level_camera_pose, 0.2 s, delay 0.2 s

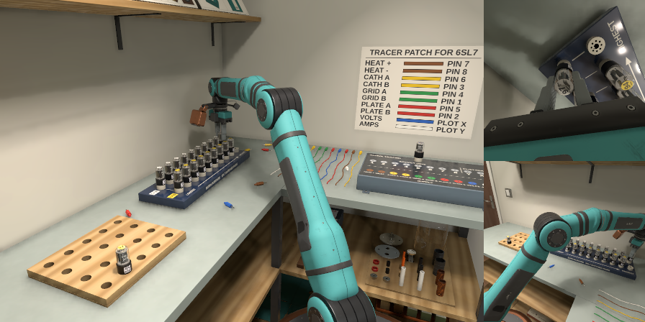R -103 416 1557, -1 100 -1, 68 0 -74, 27. Base. Camera 514, 0 33 95, 100 2 0
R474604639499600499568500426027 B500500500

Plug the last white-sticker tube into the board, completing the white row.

R473604639499600500568500426000
